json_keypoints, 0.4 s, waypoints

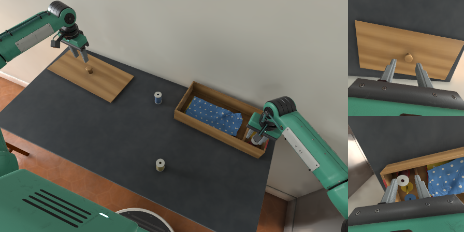R 615 -312 937, -1 0 -100, 14 99 0, 41. L 659 503 991, 1 0 -100, 12 99 0, 46. Base. Camera 134 -127 1706, 49 16 -85, 38 -92 5
{"right": {"points": [615.4, -312.0, 1056.9, 610.3, -341.8, 936.8, 619.1, -281.5, 937.0]}, "left": {"points": [658.4, 502.7, 1111.2, 663.3, 535.1, 991.2, 655.3, 469.9, 991.2]}, "base": [0.0, 0.0, 0.000]}

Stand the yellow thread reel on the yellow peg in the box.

{"right": {"points": [528.5, -200.3, 1072.5, 522.9, -232.2, 952.3, 531.0, -166.7, 952.7]}, "left": {"points": [658.5, 502.8, 1110.9, 663.5, 535.3, 990.9, 655.5, 470.1, 990.9]}}
